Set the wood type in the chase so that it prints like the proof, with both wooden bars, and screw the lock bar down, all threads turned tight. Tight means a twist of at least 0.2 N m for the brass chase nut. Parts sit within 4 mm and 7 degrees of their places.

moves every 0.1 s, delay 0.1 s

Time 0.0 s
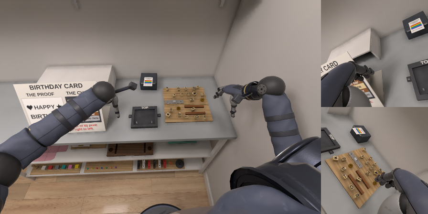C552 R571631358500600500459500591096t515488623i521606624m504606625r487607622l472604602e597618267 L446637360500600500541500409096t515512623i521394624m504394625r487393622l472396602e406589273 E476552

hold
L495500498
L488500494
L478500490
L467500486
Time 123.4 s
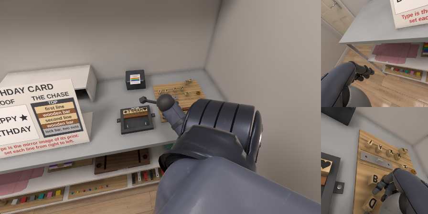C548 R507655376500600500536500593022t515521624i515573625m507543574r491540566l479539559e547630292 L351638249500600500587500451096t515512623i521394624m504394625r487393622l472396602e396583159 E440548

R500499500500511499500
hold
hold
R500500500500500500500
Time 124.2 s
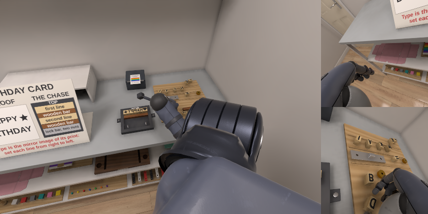C548 R507655376500600500545500589022t515521624i515573625m507543574r491540566l479539559e546631294 L351638249500600500587500451096t515512623i521394624m504394625r487393622l472396602e396583159 E440548

R501500501
hold
hold
hold
R500493499t500504500i500496500
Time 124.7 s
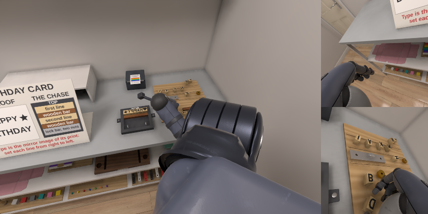C548 R507655376500600500545500589022t515521624i515573625m507543574r491540566l479539559e546630294 L351638249500600500587500451096t515512623i521394624m504394625r487393622l472396602e396583159 E440548

R502486500500499500500
R508480503500496500500t500504500
R516476506500492500500t500499500i500501500
R525478510500488500500t500504499i500496499m500500499r500500499e528489508
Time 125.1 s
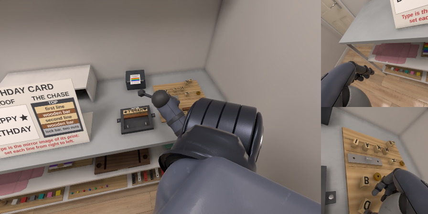C548 R510648377500600500541500591016t515525624i515569625m507543574r491540566l479539559e550629297 L351638249500600500587500451096t515512623i521394624m504394625r487393622l472396602e397583160 E440548

R532483513500485500500t500501500i500498500m499500500r499500500
R534488513500483500500t500502500i500499500
R533492513500483500500t500505499i500496499m500500499r500500499l500501499
R533496513500483500500t500499500i500501500m500500501r500500501l500500501
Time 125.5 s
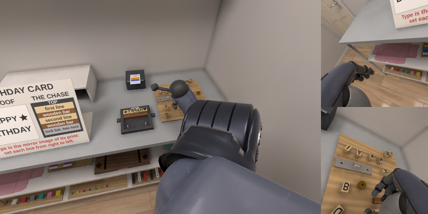C548 R523641382500600500518500598014t516527624i516568625m506543574r490540566l479539559e564622297 L350638249500600500587500451096t515512623i521394624m504394625r487393622l472396602e396583159 E440548

R533499513500483500500t500503500i500497500m500500499r500500499l500500499
R534504513500483501500t500498501i500502501m500500501r500500501l500500501
R533508512500485501500t500503500i500497500m500501500r500500499l500500499
R528511510501488500500t499498501i499501501m500500501r500500501l500500501
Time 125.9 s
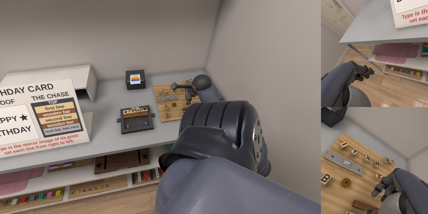C548 R538642389500600499492501600012t516528624i516567625m506543573r490540565l479539559e576615295 L350638249500600500587500451096t515512623i521394624m504394625r487393622l472396602e396583159 E440548

R520511508501491500500m500500501
R511510505501495500500
R505510502500498500500t500499500
R502506500
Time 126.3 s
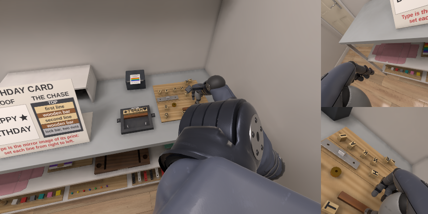C548 R546646392500600500480500598014t515527625i515568626m506543574r490540566l478539560e578613294 L350638249500600500587500451096t515512623i521394624m504394625r487393622l472396602e396583159 E440548

hold
hold
R500509500
R500518500
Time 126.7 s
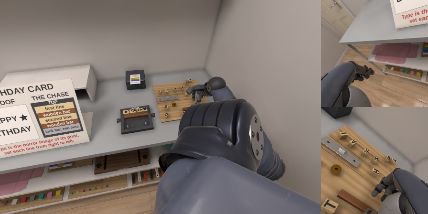C548 R546648392500600500480500598014t515527625i515568626m506543574r490540566l478539560e578613294 L350638249500600500587500451096t515512623i521394624m504394625r487393622l472396602e396583159 E440548

R500519500
R500516500
R500512499
R500508500
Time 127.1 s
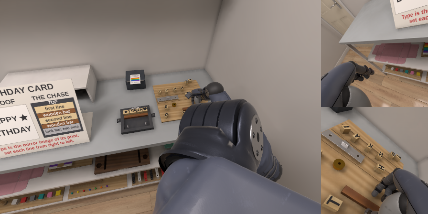C548 R546656392500600500480500598014t515527625i515568626m506543574r490540566l478539560e576615292 L351638249500600500587500451096t515512623i521394624m504394625r487393622l472396602e396583159 E440548

R500504500
hold
hold
Rt500505500i500494500
Rt500506500i500493500
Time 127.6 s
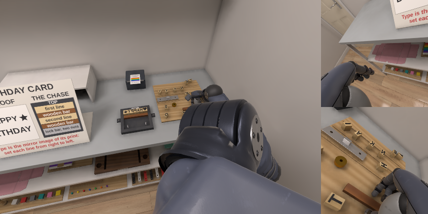C548 R546657392500600500480500598014t515527625i515568626m506543574r490540566l478539560e576615292 L351638249500600500587500451096t515512623i521394624m504394625r487393622l472396602e396583159 E440548

Ri501492500
Rt500505500i501492500
Rt500505500i501492500
Rt501504499i501495498
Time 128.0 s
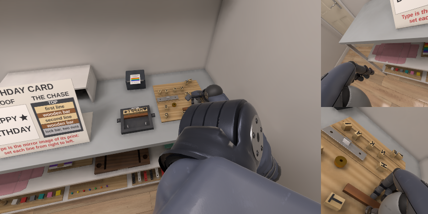C548 R546657392500600500480500598005t515532625i515560627m506543574r490540566l478539560e576615292 L351638249500600500587500451096t515512623i521394624m504394625r487393622l472396602e396583159 E440548

Rt501508497i502491496m500500498r500500498l501500498
Rt501513495i502487494m500500497r500500497
Ri502488496m500500497r500500497l501500497
Rm500500497r500500497
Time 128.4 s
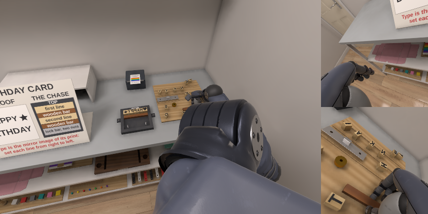C548 R546657392500600500480500598004t515532624i516559626m506543573r490540564l479539558e576615292 L351638249500600500587500451096t515512623i521394624m504394625r487393622l472396602e396583159 E440548

Rt502511497m500500497r500500497l501500497
Rm500500497r500500497
hold
R500499500t501511497m500500497r500501497l500500498
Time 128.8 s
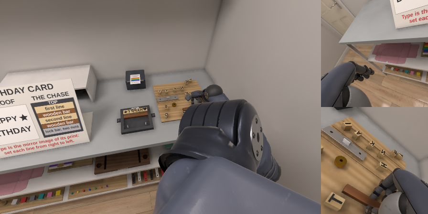C548 R546657392500600500480500598003t515533624i516559626m506544569r490540560l479539555e576615292 L351638249500600500587500451096t515512623i521394624m504394625r487393622l472396602e396583159 E440548

R500493500
R499485500m500500497r500501497l500501498
R494476498
R487471495m500501497r499501498l500501499
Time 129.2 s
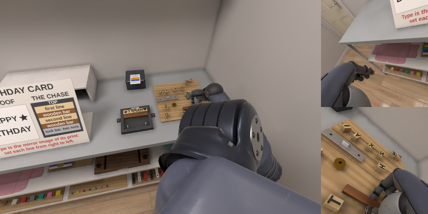C548 R545653391500600500480500598004t515533624i516559626m506544565r490541557l479540552e577614293 L350638249500600500587500451096t515512623i521394624m504394625r487393622l472396602e396583159 E440548

R474472491
R462474487
R455479485t502512497r500502499l500501499
R453484485
